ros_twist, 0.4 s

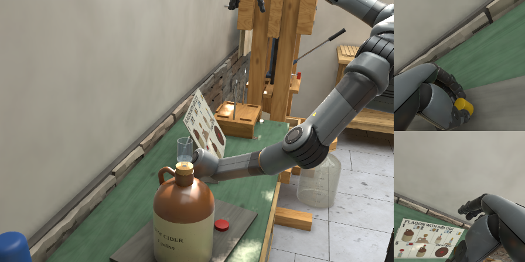R 558 32 1479, 0 0 -100, 100 0 0, 96, tips 17 -13 122, 29 106 123, 6 107 125, -18 107 121. L 586 431 856, 0 1 -100, -87 -50 0, 17, tips 17 -31 123, 25 -64 124, 6 -63 125, -13 -40 59. Camera -71 1270 1622, 50 -76 -41, -83 -56 3

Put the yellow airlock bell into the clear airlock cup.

right_twist: {linear: {x: 0.000, y: 0.000, z: 0.000}, angular: {x: 0.00, y: 0.00, z: 0.00}}
right_gripper: {position: 0.096}
right_thumb: {thumb_x: 0.000, thumb_y: 0.000, thumb_z: 0.000}
right_index: {index_x: 0.000, index_y: 0.000, index_z: 0.000}
right_middle: {middle_x: 0.000, middle_y: 0.000, middle_z: 0.000}
right_ring: {ring_x: 0.000, ring_y: 0.000, ring_z: 0.000}
left_twist: {linear: {x: -0.013, y: 0.012, z: 0.177}, angular: {x: 0.00, y: 0.00, z: 0.00}}
left_gripper: {position: 0.002}
left_thumb: {thumb_x: 0.000, thumb_y: 0.000, thumb_z: 0.000}
left_index: {index_x: 0.000, index_y: 0.000, index_z: 0.000}
left_middle: {middle_x: 0.000, middle_y: -0.002, middle_z: 0.000}
left_ring: {ring_x: 0.000, ring_y: -0.001, ring_z: -0.002}
